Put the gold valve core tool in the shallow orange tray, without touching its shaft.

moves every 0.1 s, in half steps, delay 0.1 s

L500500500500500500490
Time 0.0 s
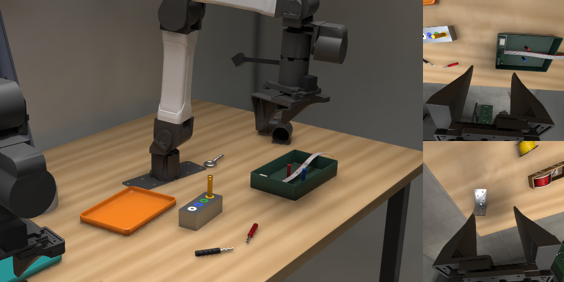C520 R430621446501600500570500571075 L531612590500600500570500571075

L490502495497498497500
L476508488492494490479
L456514476480486478500
L437518465471478464489
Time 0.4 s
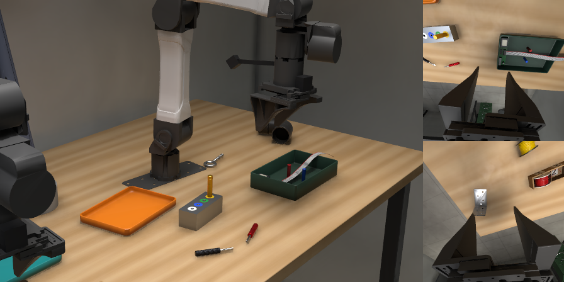C520 R430621446501600500570500571075 L529613588504600496568500573054

L430522459462474453500
L432526458462472446491
L438526458463470444500
L443526460467470442500
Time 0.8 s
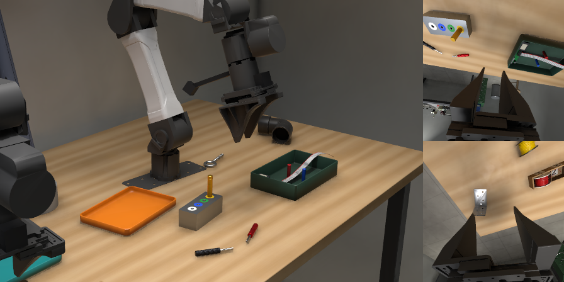C520 R430621446501600500570500571075 L516617581535591478555499583034

L447526458469470441500
L449526458470468439500
L450526455474470439500
L454522454477474442500
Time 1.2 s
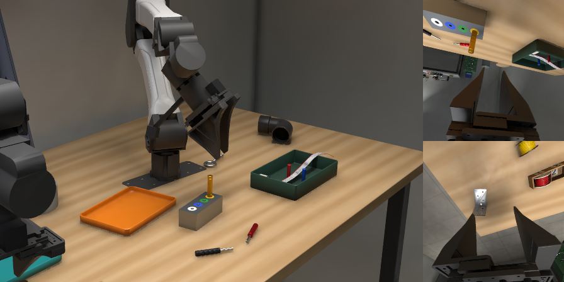C520 R430621446501600500570500571075 L506622575566571473539498592034

L462516459482484453500
L472512468487490466500
L485504478492496480500
L493500488
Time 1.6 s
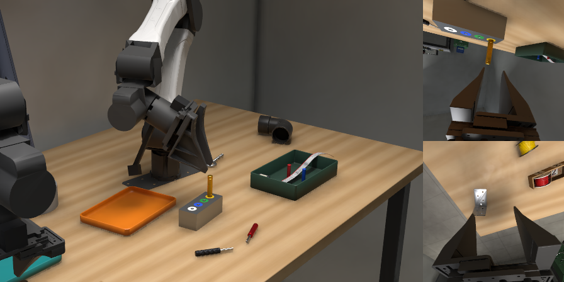C520 R430621446501600500570500571075 L498626567587544477525501597034

hold
L499500498501502497500
hold
hold
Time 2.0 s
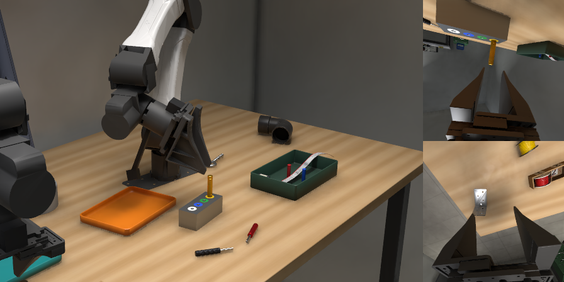C520 R430621446501600500570500571075 L498626566588541477525500597034

L501506497
L502518493497500499500
L505528490496500500500
L510534487494500500500
L512532491
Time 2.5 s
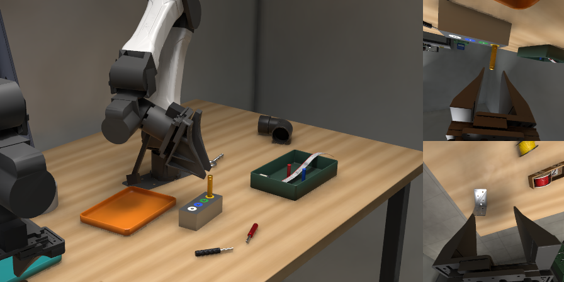C520 R430621446501600500570500571075 L498629565588541476525501597034

L509524494
L506514498
hold
hold
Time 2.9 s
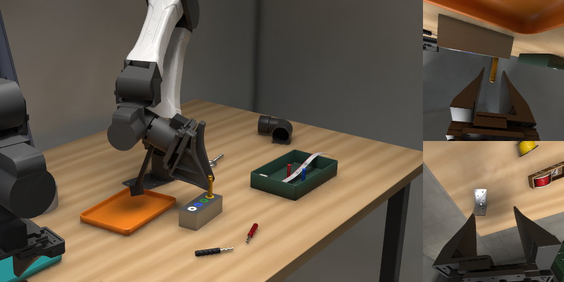C520 R430621446501600500570500571075 L500634564588541476525503597034

L500500500500500500474
hold
hold
hold
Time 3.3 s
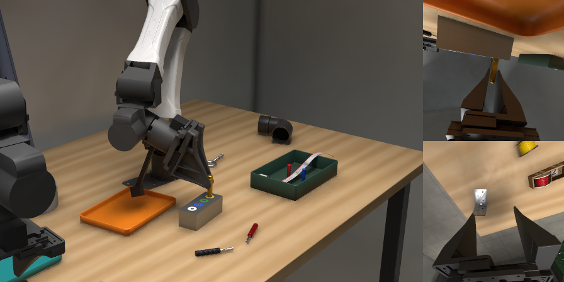C520 R430621446501600500570500571075 L500634564588541476525503597015

hold
L500500500500500500497
hold
hold
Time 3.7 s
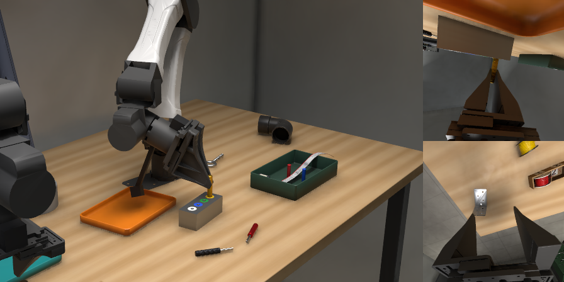C520 R430621446501600500570500571075 L500634564588541475525503597009

L501488502
L501472502
L500454500
L498444501501500502500
L489440500502494510500
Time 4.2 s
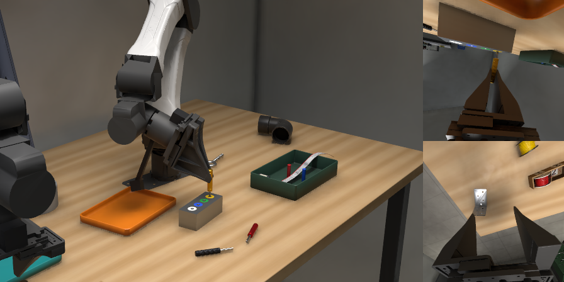C520 R430621446501600500570500571075 L500630564588541475525504597009

L479446502504488520500
L461466500508478538500
L445488502510470552500
L432508501510464563500
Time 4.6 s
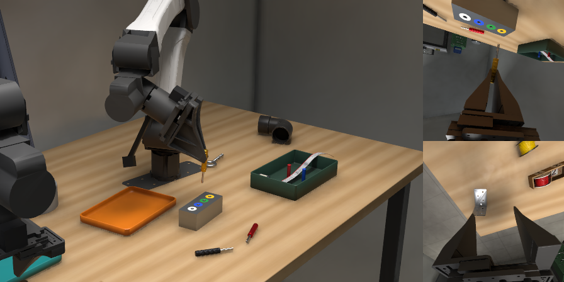C520 R430621446501600500570500571075 L497621564585548480521504598009

L429520504507462566500
L428528502501462568500
L430532502496460568500
L434536500492462568500
